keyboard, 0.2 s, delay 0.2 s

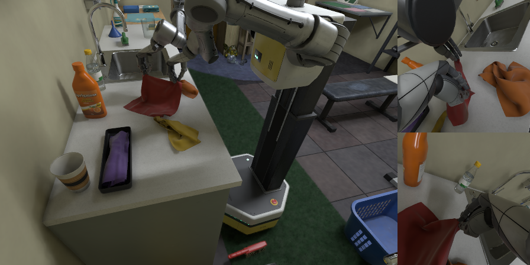R -248 462 975, -1 100 0, -94 -2 34, 0, tips 19 50 131, 24 62 135, 6 56 134, -11 56 131. L -89 463 916, -2 100 1, 95 2 -30, 0, tips 18 -47 132, 24 -61 135, 6 -59 134, -11 -56 131. Base. Camera 1505, 2 66 75, 100 -3 0

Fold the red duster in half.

R> a1 s1
